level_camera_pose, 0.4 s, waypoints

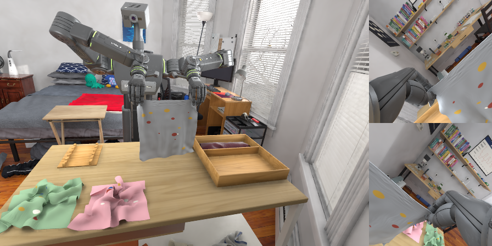R -159 209 707, 2 96 -28, 18 -28 -94, 0, tips 14 41 103, 19 46 107, 4 37 103, -11 38 102, -24 40 92. L 62 208 765, 11 96 -25, -24 27 93, 0, tips 11 -38 104, 19 -41 105, 3 -39 105, -11 -38 102, -23 -40 92. Base. Camera 499, 3 37 93, 100 -8 0
R460552427502596472518472406000t500500500i500500500m500500500r500500500l500500500 L515552441511596475476527593000t500500500i500500500m500500500r500500500l500500500 B500500500

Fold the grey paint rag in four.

Rt505534475i495471485m500493495 L515552441510596475476527593000t507463474i496524486m501512493
